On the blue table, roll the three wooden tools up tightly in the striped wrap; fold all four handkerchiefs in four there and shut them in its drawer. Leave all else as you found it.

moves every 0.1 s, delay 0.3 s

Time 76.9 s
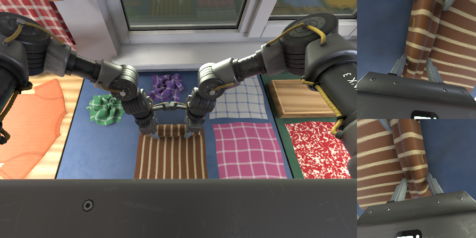C561 R512673325479598496498503600050e576568329 L481673324520598498503498400051e418566327 E500562

R500496500512500501500 L500496500512500500500e493511496
R500496500513500501500 L500496500513500500500
R500496501514500500500 L500496501513500500500
R500496501515500500500 L500496501514500500500
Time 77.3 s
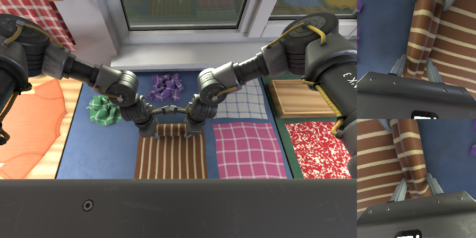C561 R512672325479597510498489599050e576568329 L481672325520597512503512401051e417567327 E500562

R500496501515500500500 L500496500515500500500
R500496500515499500500e497516496 L500496500515501501500e502516496
R500496500516499500500 L500496500516501501500e499521494
R500497500516499500500 L500496500516501501500e501522493
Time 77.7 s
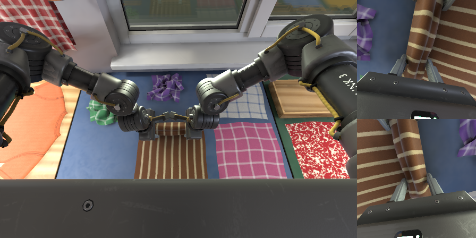C561 R512670326479593529499470595050e574569329 L481671325520593530503530405051e416571326 E500562

R500496500516499500500 L500496500516501500500e504517494
R500496500516500500500 L500496500516501500500e507513496
R500496500516499500500 L500497500516501501500e512509499
R499497500515499500500e493530489 L500497499515500501500
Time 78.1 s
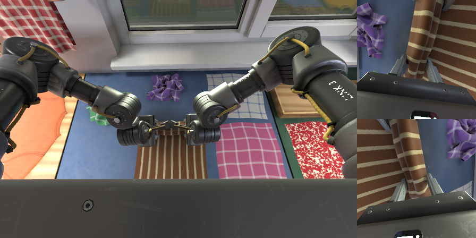C561 R512669326478585548499451587050e572575327 L480669325519585549503550413051e417578324 E500562

R499497499514499500500 L501497499514501501500
R500498499514500501500e515546479 L501497499514501501500
R500498500513500501500 L502497500513501501500e522510499
R501498500512500500500e507519489 L502498500512501501500e514518494
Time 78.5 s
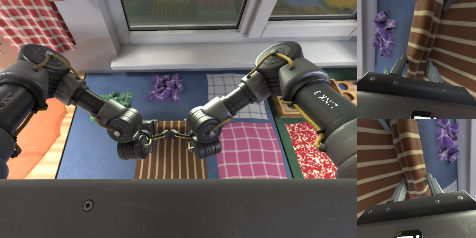C561 R512668326478573564499434575050e567582325 L480668325519573566503567425051e421582323 E500562

R499498500511500500500 L500499499511500500500
R499498499510500500500 L500499499510500500500e505519492
R499499499508499500500 L500499499508500501500
R500499500505500500500 L501499500505501501500
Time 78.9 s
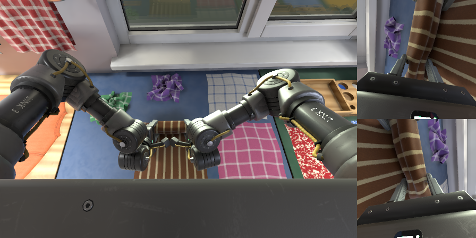C561 R511667326477561576499422563050e571597318 L480667325519561577502578438051e428586323 E500562

hold
hold
hold
hold
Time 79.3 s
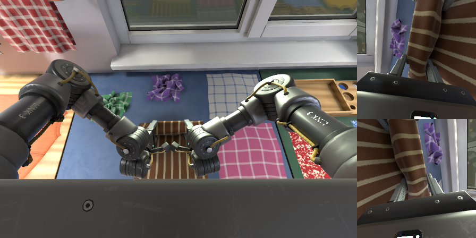C561 R512666326477554581500416555050e571600316 L480666325519553583502584446051e430592320 E500562

hold
hold
hold
hold
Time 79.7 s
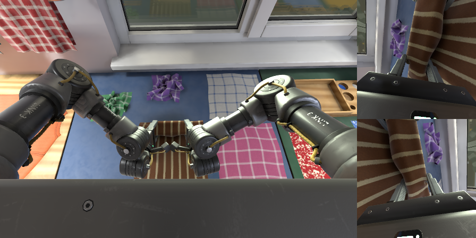C561 R512667326478554581500416555050e571600316 L480667325519553583502584446051e430592320 E500562

hold
hold
hold
hold
hold
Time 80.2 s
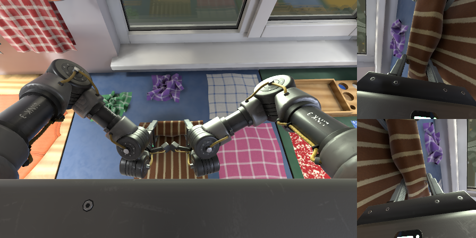C561 R512667326478554581500417555050e571600316 L480667325519553583502584446051e430592320 E500562

hold
hold
hold
hold
hold
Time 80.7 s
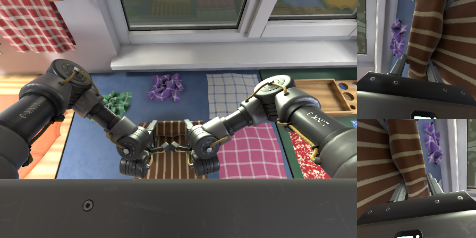C561 R512667326478554581500417555050e571600316 L480667325519553583502584446051e430592320 E500562

hold
hold
hold
hold
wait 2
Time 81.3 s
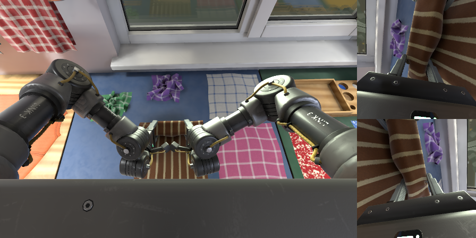C561 R512667326478554581500417555050e571601316 L480667325519553583502584446051e430592320 E500562

hold
hold
hold
hold
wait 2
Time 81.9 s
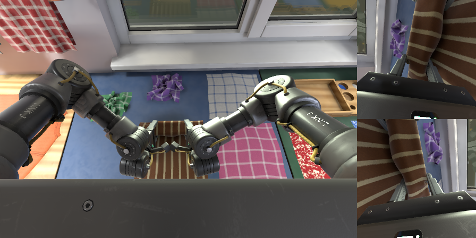C561 R512667326478554581500417555050e571601316 L480667325519553583502584446051e430592320 E500562

hold
hold
hold
hold
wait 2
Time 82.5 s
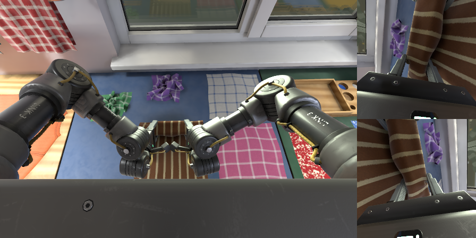C561 R512667326478554581500417555050e571601316 L480667325519553583502584446051e430592320 E500562

hold
hold
hold
hold
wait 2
